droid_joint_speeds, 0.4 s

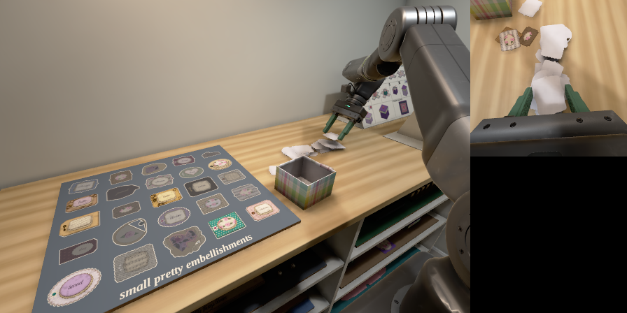R joints 39 74 28 28 100 -132, 600 -381 54, 2 59 -81, 100 2 5, 59. Torso joints 461. Base. Camera 84 320 403, 77 -41 -49, -48 -88 -1

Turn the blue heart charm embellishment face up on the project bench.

[-0.16, -0.25, 0.27, -0.25, -0.27, -0.03, 0.48, 0.000, 0.000, 0.000, 0.000]
